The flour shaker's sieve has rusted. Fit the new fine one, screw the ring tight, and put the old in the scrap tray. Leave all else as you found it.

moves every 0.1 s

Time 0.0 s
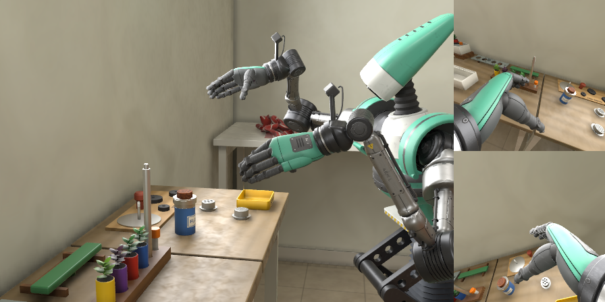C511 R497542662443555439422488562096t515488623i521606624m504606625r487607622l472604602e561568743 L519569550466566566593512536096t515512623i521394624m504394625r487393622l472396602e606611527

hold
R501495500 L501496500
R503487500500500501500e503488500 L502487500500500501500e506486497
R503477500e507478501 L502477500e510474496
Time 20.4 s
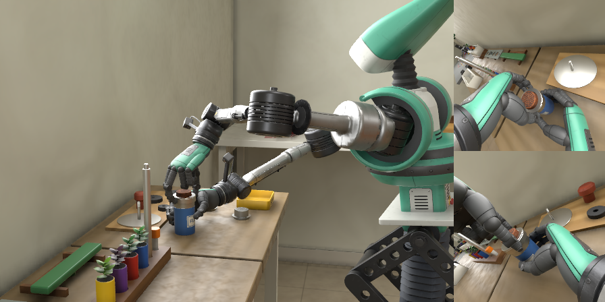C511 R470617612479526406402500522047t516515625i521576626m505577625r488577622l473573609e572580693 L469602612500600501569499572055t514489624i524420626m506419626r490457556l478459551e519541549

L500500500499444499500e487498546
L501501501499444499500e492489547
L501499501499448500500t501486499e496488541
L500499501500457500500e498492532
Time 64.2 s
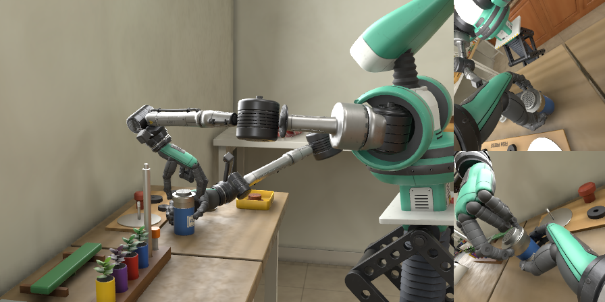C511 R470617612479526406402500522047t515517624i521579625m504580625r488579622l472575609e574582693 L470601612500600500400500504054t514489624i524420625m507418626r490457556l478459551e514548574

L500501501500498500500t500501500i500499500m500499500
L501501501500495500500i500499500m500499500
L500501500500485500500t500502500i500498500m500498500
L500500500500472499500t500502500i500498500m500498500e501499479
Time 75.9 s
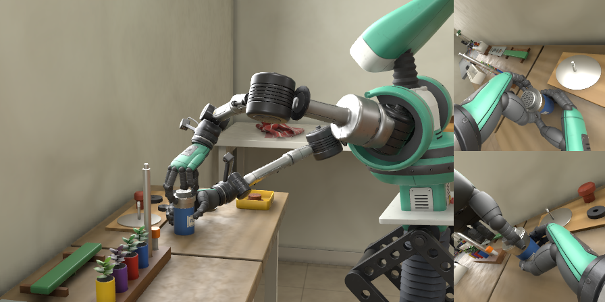C511 R470617612479526406402500522047t515517624i522578625m505579625r488579622l472575609e574582693 L469602612500600499578500563053t516488624i524420625m506419625r490460561l479461556e520534554

L500499500501556501500t500485498i499506499m500508498r500500497l500500498e519508449
L500499500501556500500t500489499i499504500m500507499r500500497l500500498
L500499500500556500500t499491500i499503500m500505500l500499498
L500498499501555501500t499492500i500503500r500499498l500499498
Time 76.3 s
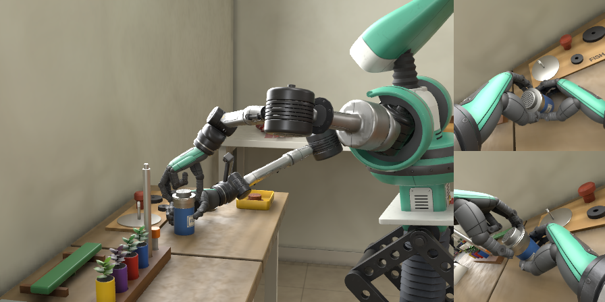C511 R470617612479526406402500522047t515517624i522578625m505579625r488579622l472575609e574583693 L470602613501600499599499488055t516489625i524419626m506419626r491460558l479460553e527538534

L500499499501554501500t499489500i500504500m500507499
L500499499501550501500t500486498i500506499m500509498r499499499l500499499
L499499499501546500500t500484498i499507499m500510498r499499499l500499499
L499499499502543500500i499508499m500511498
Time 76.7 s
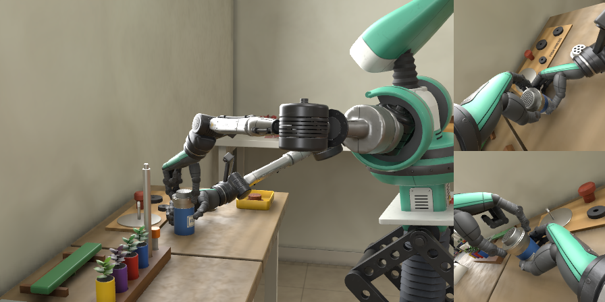C511 R470617612479526406402500522047t515517624i522578625m505579625r488579622l472575609e574583693 L470603613500600499568499426054t516488625i524419625m506419626r490459557l478459552e533544525

L498498499502543500500t499486498i499507499r500498499l500499499
L498498499501543500500t499487499m500510498
L499499499500546499500t499488499i499506500m501508498e485510517
L500499499500552499500t499488499i499505500
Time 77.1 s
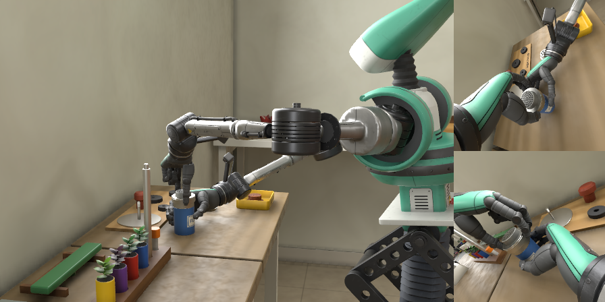C511 R470617612479526406402500522047t516517624i522578625m505579625r488579622l472575609e574583693 L470603612499600499510499401054t516488625i524419625m506419626r490457556l478458551e530547528

L500500499501556499500t499489499
L499499500501557499500t499489499i499506499m500509498
L500500500501556499500t499487498i499507499m500510498
Ri498483497r501495500 L500500500500556499500e476501558
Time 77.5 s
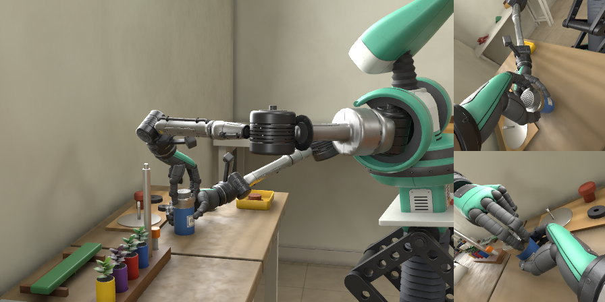C511 R470617612479526406402500522047t516517624i522578625m505579625r488579622l472575609e573583694 L470603612498600501436500423054t515488624i524419625m506418626r490457556l478458551e520550544

L501500500500557499500
L501500500499557499500e486496563
L501501500499550499500t500488499
L500499501499541500500i499506500
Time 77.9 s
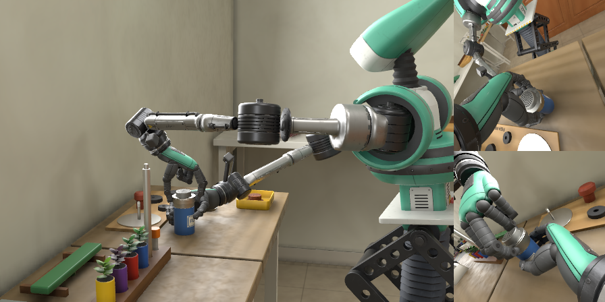C511 R470617612479526406402500522047t515517624i521578625m505579625r488579622l472575609e574582693 L470603612500600501401500487054t514489624i524420625m506419625r490457556l478458551e514549567

L500500500499526499500t501488499i499505500
L500499500499512500500m500508499
Lt501487499
L500500500500500500500
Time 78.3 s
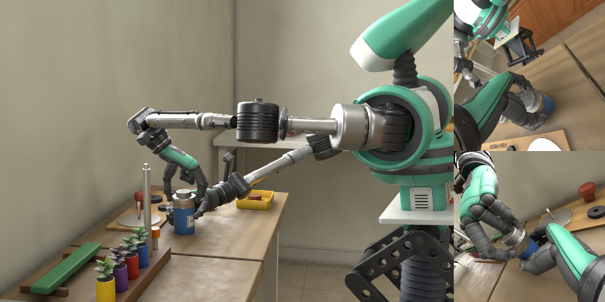C511 R470617612479526406402500522047t515517624i521578625m505579625r488579622l472575609e574582693 L470602612500600500400500505054t515489624i523420625m506419626r490457556l478458551e514549573

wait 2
Lt501492500i500503500m500505499
L500500500500499500500t500498500i500501500m500501500
L500500500500498500500t500501500i500499500m500499500
L500500500500496500500t500501500i500498500m500498500e500496497
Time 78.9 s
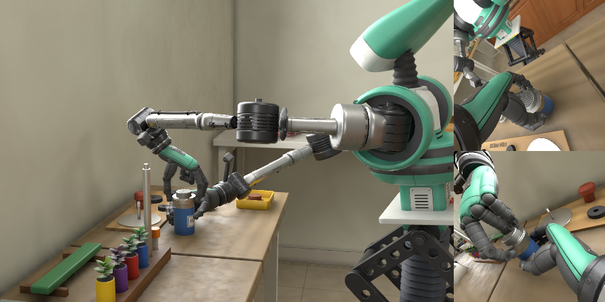C511 R470617612479526406402500522047t515517624i521578625m505579625r488579622l472575609e574582693 L470602612500600500400500503056t514490624i524419625m506418626r490457556l478458551e514550573

L500500500500485500500t500502500i500498500m500498500
L500499500500472500500t500502500i500497500m500497500
L499499499500459500500t500505500i500495500m500495500r500501502l500501501
L499499499500449500500t501503500r500502504l501502505e509499449
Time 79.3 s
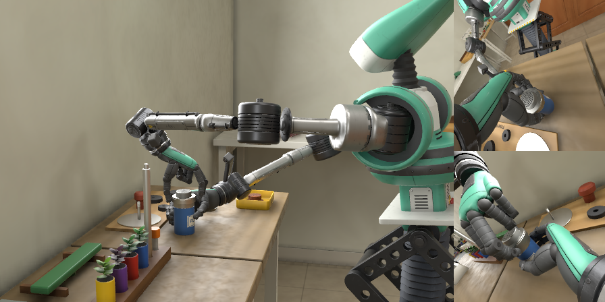C511 R470617612479526406402500522047t515517624i521578625m505579625r488579622l472575609e574583693 L470602612499600500405499468063t514493624i524415625m506415626r490457556l478458551e515549564

L500499499500444499500t501501500i500497500r500501503l500501503
L500499500501443499500r500501506l501501506e520496441
L499499501501443500500
L499499500501443500500r500501505l501501504
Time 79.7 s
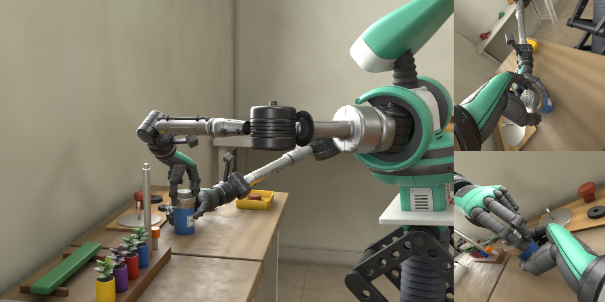C511 R470617612479526406402500522047t515517624i521578625m505579625r488579622l472575609e574583693 L470603612500600499457499410067t515494624i524413625m506412626r490459563l479460557e521548542

L500499500501444500500r500500502e527495456
L500499500501446501500r500500502
L500499501501450501500l500500501
L500499502500454500500
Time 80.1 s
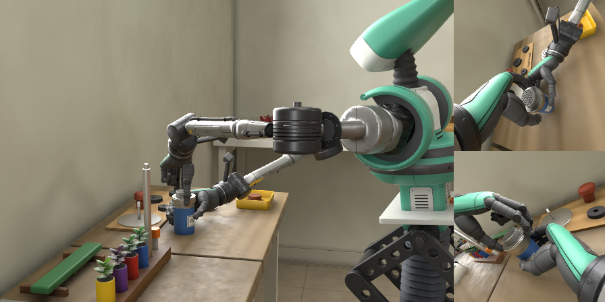C511 R470617612479526406402500522047t515517624i521578625m505579625r488579622l472575609e574582693 L470603612500600499531499405067t515494624i524413625m506412626r490460566l479461559e531546527

L499499502500456500500
L499500501500457500500
L500500500500456500500
Re500500501 L500500500500452500500e492502509
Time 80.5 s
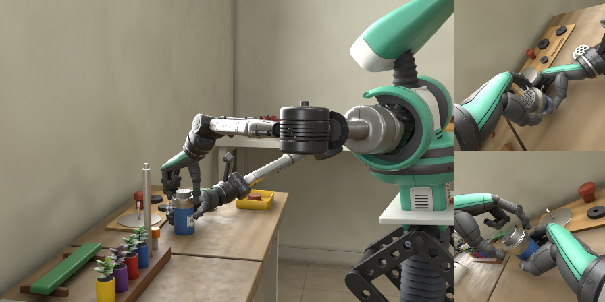C511 R470617612479526406402500522047t515517624i521578625m505579625r488579622l472575609e574582693 L470603612500600499580499441067t515494624i524413625m506412626r490459566l479461560e533546525

L499500501500447500500
L498501501500444500500
L498499501499443500500
L499501500499443499500e474488546
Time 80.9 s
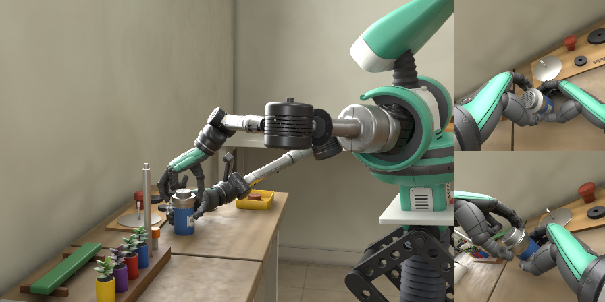C511 R470617612479526406402500522047t515517624i521578625m505579625r488579622l472575609e574583693 L469602612500600501599500513067t515494624i524413625m506412626r490459566l479461560e526545535

L500501500499443499500e476487551
L500500499499443499500
L500500499499443498500e483499549
L501501500499443498500e487497549
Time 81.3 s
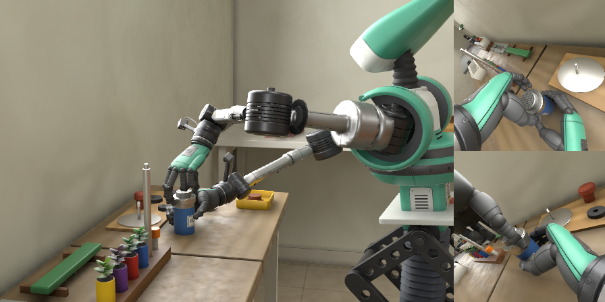C511 R470617612479526406402500522047t515517624i521578625m505579625r488579622l472575609e574583693 L469602612499600501560499580067t515494624i524413625m506412626r490459566l479461560e518542554

L501501500499443498500e492488549
L501500500499449499500e496489541
L500499500499459499500e498494532
L501500500499474499500
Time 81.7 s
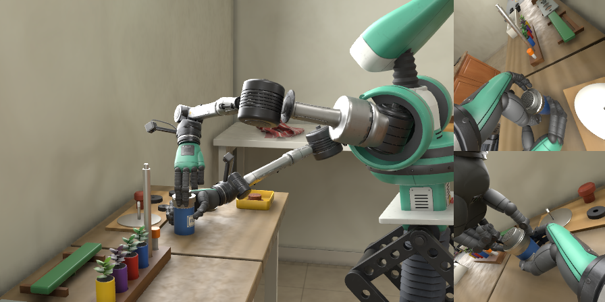C511 R470617612479526406402500522047t515517624i521578625m505579625r488579622l472575609e574582693 L469602612500600500492500600067t515494624i524413625m506412626r490459566l479461560e516538571

L500500500
L500500500500498500500e501498501
Rt500530492i500483497m499492499r500494499 Le501496501
hold
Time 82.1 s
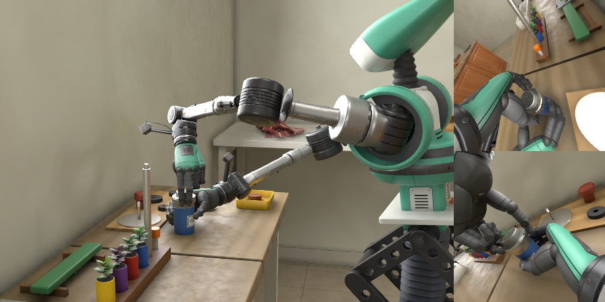C511 R470617612479526406402500522047t515517624i521578625m504579625r488579622l472575609e574582693 L469602612500600500482500598067t515494624i524413625m506412626r490459566l479461560e516537573

hold
hold
hold
L499499500t500495500i500504500m500504500
L499499500501501500500t500494500i500505500m500505500
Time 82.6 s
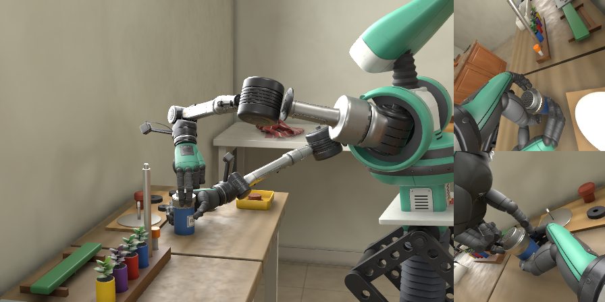C511 R470617612479526406402500522047t515517624i522578625m504579625r488579622l472575609e574583693 L469602612500600500483500598065t515493624i524413625m506413626r490459566l479461560e516537573

L499499500501502500500m500505500
L500500500500504500500t499500500i500505500m500505500
L500500500500515500500t500491500m500503499r500500499l500500499
L500500500500528500500t501477497i499509499m500509497r500500497l500500497
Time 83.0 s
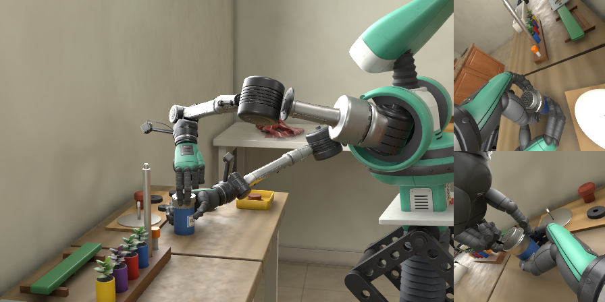C511 R470617612479526406402500522047t515517624i522578625m504579625r488579622l472575609e574583693 L469602612500600500492500600056t515490624i524419626m506418626r490459566l479461560e516537571

L500499500500541500500t502464493i499515498m500515496l501500497
L500499500500550501500t502468493i499514498m500514497r500500497e508487467
L500499500501555501500t501471494m500514497r500500497l501499498
L500499500501557501500t500476496i498511499m500512498l501500498
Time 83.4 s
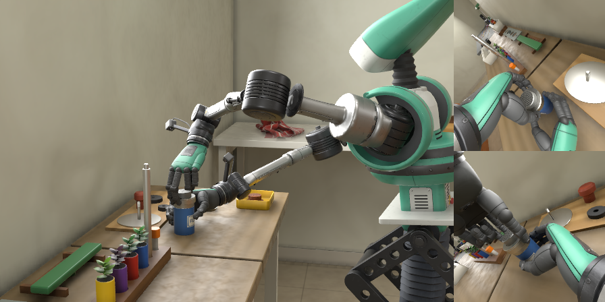C511 R470617612479526406402500522047t515517624i522578625m504579625r488579622l472575609e574582693 L469602612500600500555500584053t516487624i524420625m506418625r490460562l479460556e519533559

L500499500500557500500t500481497i499509499m500509498r500500497l500500498
L499499500500557501500t499486498i499506499m500507499r500500497l500500498
L499499499501557501500t499490499i499505500m500505500l500500498
L500498499501556501500t499491500i499503500m500504500r500499497l500499498
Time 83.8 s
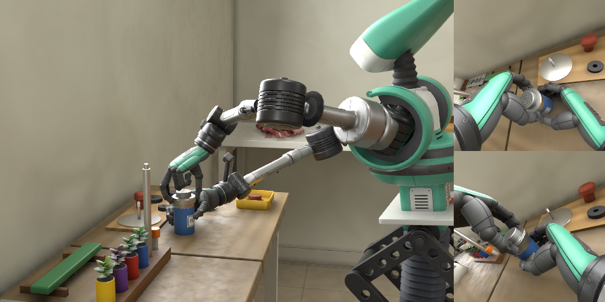C511 R470617612479526406402500522047t515517624i522578625m504579625r488579622l472575609e574582693 L469603613501600500598499518054t516488624i524419625m506418625r490460559l479460554e525536539

L500498499501555501500t499491500l500499498
L499499499501554501500t499488499i499505500m500506499
L499499499501550501500t499484498i499507499m500508498r499499499l500499499
Rt499529493i499484497m501492499r500495499 L498498499501546501500t500482497i499508499m500509498e509506490
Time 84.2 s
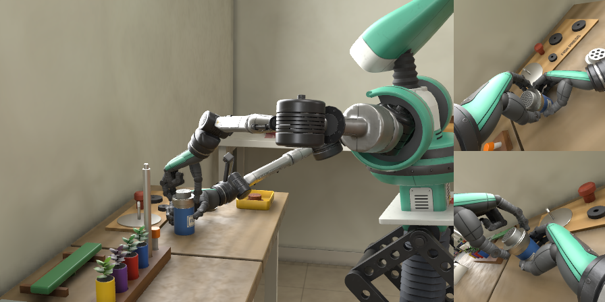C511 R470617612479526406402500522047t515517624i522578625m504579625r488579622l472575609e574582693 L470603613501600499584499445054t516488625i524419626m506418626r490459557l478459552e532543526

L498498499501544501500r499498499
Re500500500 L498498499501543500500t499484498m500508498e497509502
L498498499501543500500t498486498i499507499m501507498e492514508
L498499498501547500500t498487499m501507499
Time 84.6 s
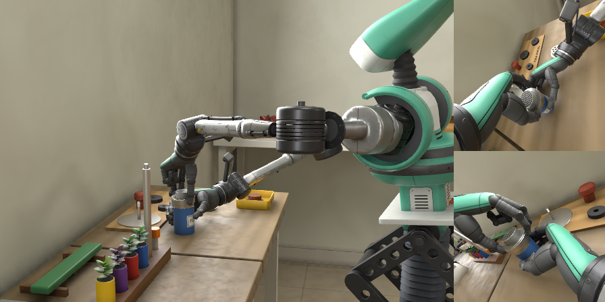C511 R470617612479526406402500522047t515517624i521579625m505579626r488579622l472575609e573582693 L470603612500600498536498407054t516488624i524419625m506418625r490457556l478458551e531547527

L499499499501552500500i500506500
L499499500501556499500m500507499
L499499500501557499500i499507500
L499500500501557499500i499508499
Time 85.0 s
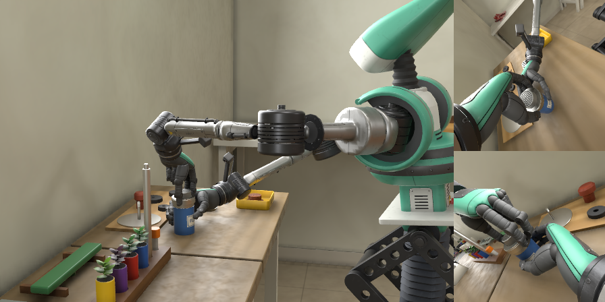C511 R470617612479526406402500522047t516517624i521579625m505580626r488579622l472575609e573583693 L470603612499600499461499408054t516487625i525418626m507417626r490457556l478458551e522549540

L500500500501557499500m500508498
L500500501500557500500e481501560
L500500501500556500500
L500500501499550500500e492496553
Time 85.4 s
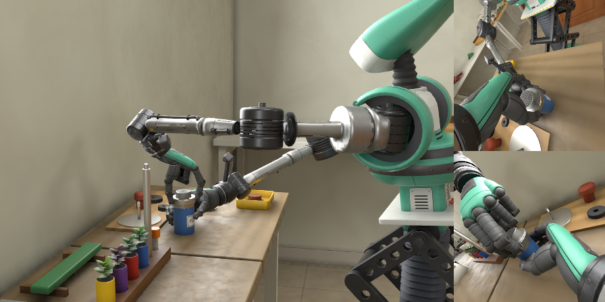C511 R470617612479526406402500522047t515517624i521579625m505579626r488579622l472575609e574583693 L470603612499600501407499464054t516488625i524419625m506418625r490457556l478458551e515550562

L501500501499542499500t498486498m500508499
L501499500499527499500t496485498
L501500500499512499500t494485498
Lt493486498i499505500
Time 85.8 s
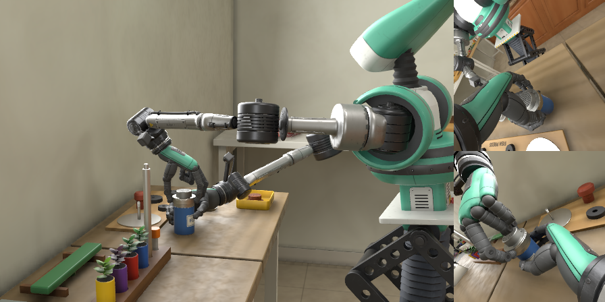C511 R470617612479526406403500522047t515516624i521578625m505579626r488579622l472575609e574583693 L470603612500600500400500503053t519488625i524421625m506418625r490457556l478458551e514550573

L500500501500501500500t492488498m501507499
Li500503500m501506499
Lt492489499
Lt492490499m501505500
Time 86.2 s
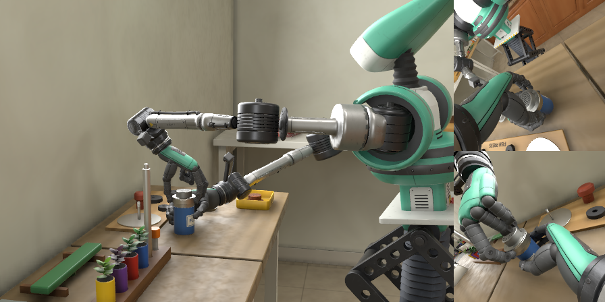C511 R470617612478526406403500522047t515516624i521578625m505579626r488578622l472575609e574583693 L470603612499600500400499503053t518488624i524421625m506418625r490457556l478458551e514550573

Lt493491499i500502500
Lt495491499
Lt498496500i500501500m500502500
L500500502500499500500t501500500i499500500m500500499
Lt501501500i500499500m500499500
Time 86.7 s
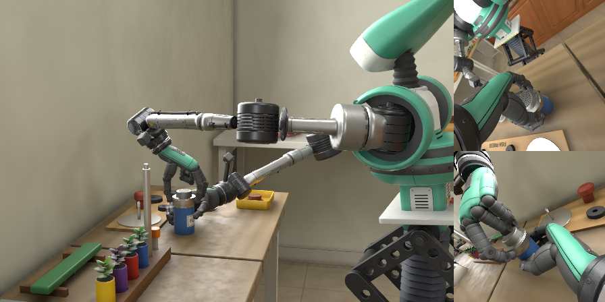C511 R470617612479526406402500522047t515516624i521578625m505579626r488579622l472575609e574583693 L470603612499600500400499503055t517489625i524420625m506417626r490457556l478458551e514550573

L500500501500498500500t500502500i500498500m500498500
Lt499502500i500498500m500498500
Lt499504500i500496500m500496500
Lt499508500i500490500m500491500r500502504l500501502
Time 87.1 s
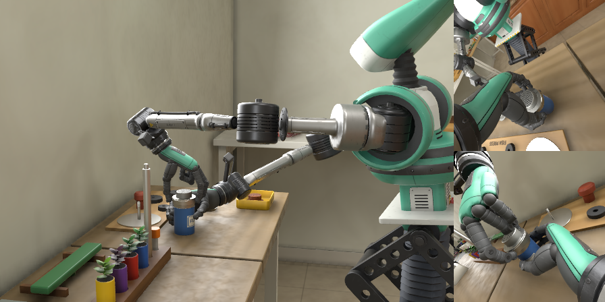C511 R470617612479526406402500522047t515516624i521578625m505579626r488579622l472575609e574582693 L470603612499600500400499501060t517492625i524417626m506415626r490457556l478458551e514550573

Lt499507500m500493500r500501503l501502505
Lt499505500i499494500r500502507l500501504
Rt499527494i499486498r501496500 Lt499502500r500500504
Rt499512498i500494499m500497499r500498500 Lr500500504l500500502
